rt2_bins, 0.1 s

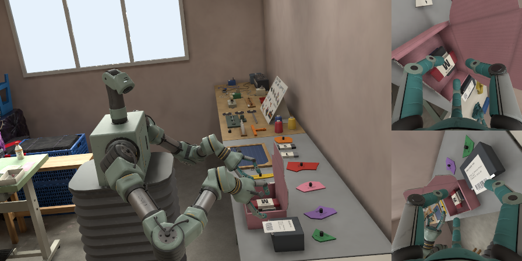R 533 -187 212, 64 46 -62, -69 -3 -73, 90, tips 0 -28 146, 57 33 146, -57 33 146. L 547 118 154, 73 -20 -65, 68 15 72, 52, tips 0 28 147, 32 -18 147, -32 -19 147. Base. Camera 362 -1460 934, -3 95 -32, 99 -1 -11

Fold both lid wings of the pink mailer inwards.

0 137 132 129 141 143 126 118 128 128 128 124 126 128 131 126 128 128 145 132 114 139 125 179 128 125 127 131 126 127 126 126 127 128 128 128
